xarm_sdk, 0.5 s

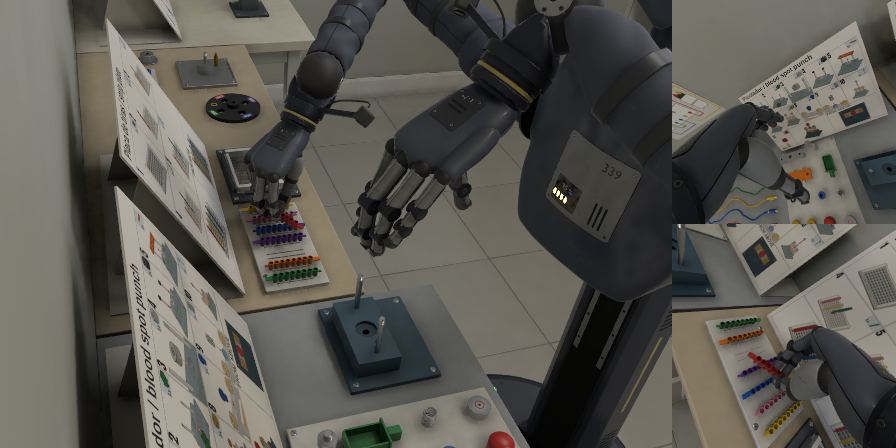R 446 -306 57, 5 3 -100, 91 42 6, 4, tips 15 38 124, 24 57 125, 6 57 125, -9 41 58, -21 40 52. L 494 82 336, 0 0 -100, -100 0 0, 96, tips 15 12 123, 21 -106 124, 4 -106 125, -13 -107 122, -28 -104 102. Camera 858 502 742, -43 -66 -61, -87 49 8
right.set_servo_cartesian([446.2, -305.6, 56.8, 176.4, -0.2, 114.6])
right.set_gripper_position(34)
right.move_thumb(15.2, 38.2, 124.2)
right.move_index(23.9, 57.4, 124.9)
right.move_middle(6.1, 56.7, 125.0)
right.move_ring(-9.4, 40.8, 57.5)
right.move_little(-21.1, 40.4, 52.1)
left.set_servo_cartesian([494.3, 82.0, 335.5, 179.9, 0.0, -90.0])
left.set_gripper_position(850)
left.move_thumb(15.1, 12.0, 123.1)
left.move_index(21.1, -105.7, 124.2)
left.move_middle(4.0, -106.2, 125.3)
left.move_ring(-12.5, -106.9, 121.6)
left.move_little(-28.1, -104.4, 102.2)

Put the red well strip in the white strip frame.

right.set_servo_cartesian([434.0, -348.4, 56.9, 176.4, 0.1, 72.8])
right.set_gripper_position(0)
right.move_thumb(16.0, 51.2, 119.6)
right.move_index(22.8, 51.8, 123.0)
right.move_middle(6.0, 50.7, 122.1)
right.move_ring(-10.4, 41.7, 56.6)
right.move_little(-21.1, 41.3, 51.2)
left.set_servo_cartesian([494.5, 81.8, 335.2, 180.0, -0.1, -90.0])
